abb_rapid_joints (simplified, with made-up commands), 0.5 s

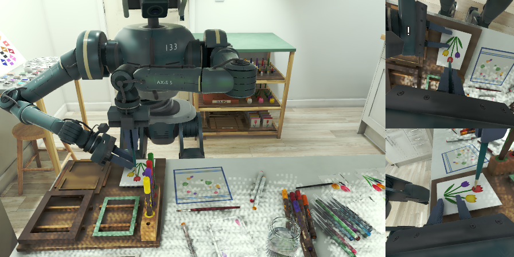R joints 14 63 -47 131 -89 43 -52, 274 -84 38, 0 83 -56, 100 0 0, 30. L joints 93 6 -90 104 93 -90 98, 339 -56 144, 0 0 -100, -1 100 0, 7. Torso joints 308. Base. Camera 1084 92 601, -88 4 -48, 4 100 0
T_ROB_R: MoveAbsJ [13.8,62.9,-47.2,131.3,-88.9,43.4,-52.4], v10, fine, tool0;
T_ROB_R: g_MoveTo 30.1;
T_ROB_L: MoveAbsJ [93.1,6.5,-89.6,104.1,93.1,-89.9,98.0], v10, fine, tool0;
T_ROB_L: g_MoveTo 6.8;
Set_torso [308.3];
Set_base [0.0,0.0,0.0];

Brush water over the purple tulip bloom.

T_ROB_R: MoveAbsJ [14.0,62.7,-47.5,131.0,-89.5,43.9,-51.9], v10, fine, tool0;
T_ROB_L: MoveAbsJ [93.4,8.0,-89.0,105.2,93.6,-90.2,97.6], v20, fine, tool0;
T_ROB_L: g_MoveTo 0.5;
Set_base [-0.1,0.0,0.0];
